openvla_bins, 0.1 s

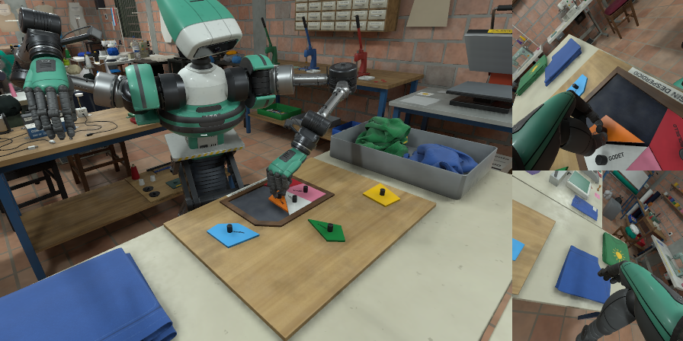R -400 -101 675, 3 90 44, 38 40 -83, 96, tips 15 -12 123, 21 106 124, 4 106 125, -13 107 122, -28 104 102. L 66 64 907, 0 90 45, 86 -23 45, 3, tips 15 -34 124, 16 -58 126, 7 -45 63, -10 -43 55, -22 -42 51. Camera 511, -3 -90 -44

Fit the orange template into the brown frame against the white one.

128 128 128 128 128 128 255 128 128 128 128 128 128 128 128 128 128 128 128 128 128 128 128 130 129 128 128 128 0 128 128 128 128 128 128 128 128 128 128 128 128 128 128 128
